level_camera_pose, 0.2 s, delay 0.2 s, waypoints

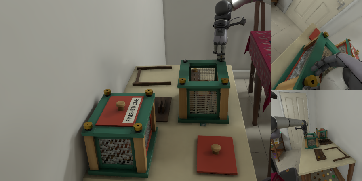R 316 482 1234, 0 100 0, -35 0 -93, 33, tips 12 16 104, 20 61 105, 5 62 105, -8 34 55. Base. Camera 661, -4 44 90, 100 9 0
R579621559500600500465500407033t500500500i500500500m500500500r500500500 B500500500

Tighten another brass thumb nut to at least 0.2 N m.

R579621552500600500465500407030t501503500r500500499
